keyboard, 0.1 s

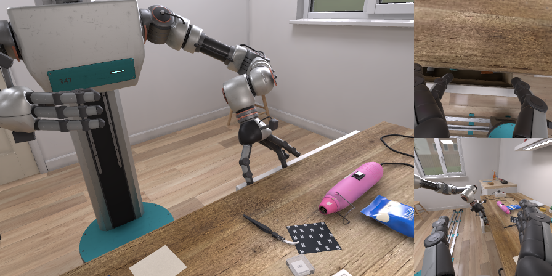R -230 152 510, 91 7 41, 42 -4 -91, 126, tips 0 -75 145, 23 74 147, 0 74 147, -23 74 147. L 134 435 675, 28 86 -42, -84 0 -55, 111, tips 0 65 146, 23 -103 129, 0 -64 147, -23 -103 129. Camera 434, -3 43 90, 100 7 0

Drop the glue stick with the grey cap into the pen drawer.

-
